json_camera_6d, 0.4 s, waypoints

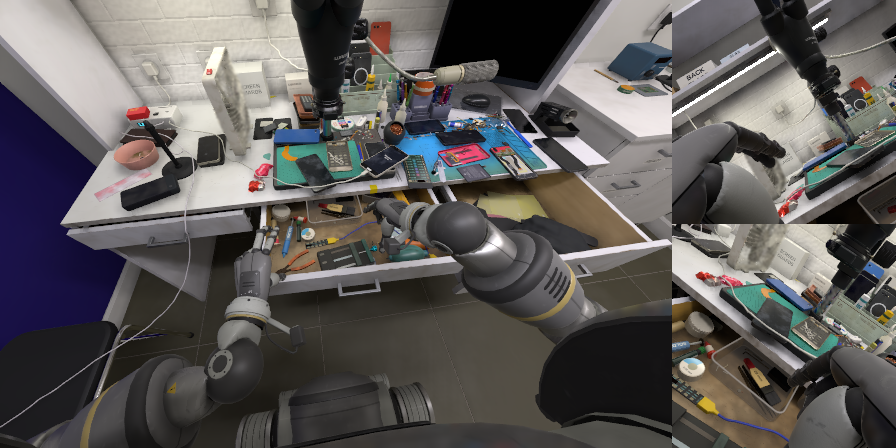R 84 10 495, -23 49 84, -29 -86 42, 61, tips 13 -11 103, 13 89 104, 5 37 63, -8 33 56, -18 32 50. L -117 60 448, 11 -21 97, 15 97 20, 81, tips 13 11 103, 20 -89 104, 5 -89 105, -9 -34 56, -18 -32 50. Camera 581, 0 -56 -83
{"right": {"position": [0.084, 0.010, 0.495], "rotation": [-0.927, 0.146, -0.344, -0.291, -0.859, 0.421], "gripper": 0.061, "thumb": [0.013, -0.011, 0.103], "index": [0.013, 0.089, 0.104], "middle": [0.005, 0.037, 0.063], "ring": [-0.008, 0.033, 0.056], "little": [-0.018, 0.032, 0.050]}, "left": {"position": [-0.117, 0.060, 0.448], "rotation": [0.983, -0.121, -0.140, 0.147, 0.970, 0.195], "gripper": 0.081, "thumb": [0.013, 0.011, 0.103], "index": [0.020, -0.089, 0.104], "middle": [0.005, -0.089, 0.105], "ring": [-0.009, -0.034, 0.056], "little": [-0.018, -0.032, 0.050]}}

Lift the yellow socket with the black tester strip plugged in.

{"right": {"position": [0.063, 0.000, 0.488], "rotation": [-0.927, 0.042, -0.372, -0.206, -0.887, 0.413], "gripper": 0.061, "thumb": [0.013, -0.010, 0.103], "index": [0.013, 0.089, 0.104], "middle": [0.005, 0.037, 0.062], "ring": [-0.009, 0.034, 0.055], "little": [-0.017, 0.032, 0.050]}, "left": {"position": [-0.117, 0.060, 0.448], "rotation": [0.983, -0.120, -0.141, 0.147, 0.970, 0.195], "gripper": 0.081, "thumb": [0.013, 0.010, 0.103], "index": [0.020, -0.089, 0.104], "middle": [0.005, -0.089, 0.105], "ring": [-0.009, -0.034, 0.056], "little": [-0.017, -0.032, 0.050]}}
